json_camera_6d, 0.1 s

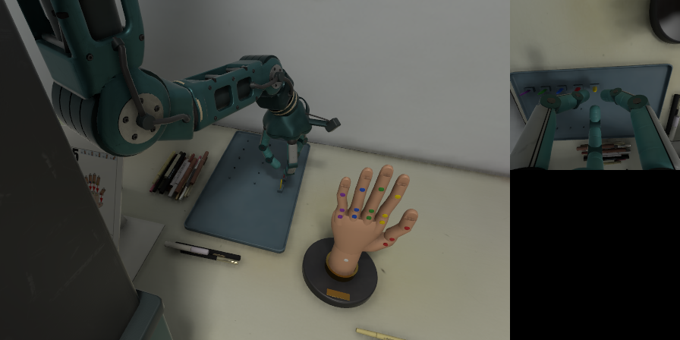R 68 -13 712, 3 76 65, -75 45 -48, 21, tips 0 -19 152, 16 9 152, -16 9 153. Base. Camera 553, 3 -74 -67
{"arm": {"position": [0.068, -0.013, 0.712], "rotation": [0.658, 0.475, -0.584, -0.752, 0.449, -0.483], "gripper": 0.021, "thumb": [0.000, -0.019, 0.152], "index": [0.016, 0.009, 0.152], "middle": [-0.016, 0.009, 0.153]}, "base": [0.000, 0.000, 0.000]}

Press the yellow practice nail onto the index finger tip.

{"arm": {"position": [0.067, -0.001, 0.726], "rotation": [0.671, 0.474, -0.570, -0.741, 0.459, -0.490], "gripper": 0.021, "thumb": [0.000, -0.018, 0.152], "index": [0.016, 0.010, 0.152], "middle": [-0.016, 0.009, 0.153]}, "base": [0.000, 0.000, 0.000]}
